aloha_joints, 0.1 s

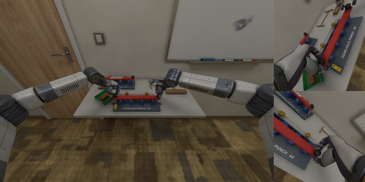R joints 94 40 -97 95 62 -63 58, 646 -154 97, 0 -1 -100, 100 9 -1, 35, tips 15 22 124, 24 72 125, 6 71 125, -10 41 66, -21 39 59. L joints 85 43 -85 88 79 -56 12, 646 162 95, -1 1 -100, -82 57 1, 34, tips 14 -22 125, 23 -71 125, 7 -71 125, -10 -40 66, -21 -40 59. Torso joints 561. Base. Head 0 38. Camera 136 0 529, 79 0 -62, 0 -100 0
[1.481, 0.757, -1.481, 1.544, 1.378, -0.973, 0.207, 0.36, 0.014, -0.022, 0.125, 0.023, -0.071, 0.125, 0.007, -0.071, 0.125, -0.010, -0.040, 0.066, -0.021, -0.040, 0.059, 1.633, 0.691, -1.695, 1.651, 1.074, -1.099, 1.017, 0.36, 0.015, 0.022, 0.124, 0.024, 0.072, 0.125, 0.006, 0.071, 0.125, -0.010, 0.041, 0.066, -0.021, 0.039, 0.059, 0.561, 0.000, 0.000, 0.000, 0.003, 0.666]

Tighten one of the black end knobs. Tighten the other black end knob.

[1.501, 0.738, -1.518, 1.642, 1.084, -1.086, 0.773, 0.36, 0.014, -0.021, 0.124, 0.023, -0.071, 0.125, 0.006, -0.072, 0.124, -0.010, -0.040, 0.066, -0.021, -0.039, 0.060, 1.600, 0.746, -1.656, 1.594, 1.297, -0.912, 0.498, 0.37, 0.015, 0.022, 0.124, 0.024, 0.072, 0.125, 0.006, 0.072, 0.125, -0.010, 0.041, 0.066, -0.021, 0.039, 0.059, 0.561, 0.000, 0.000, 0.000, 0.002, 0.666]
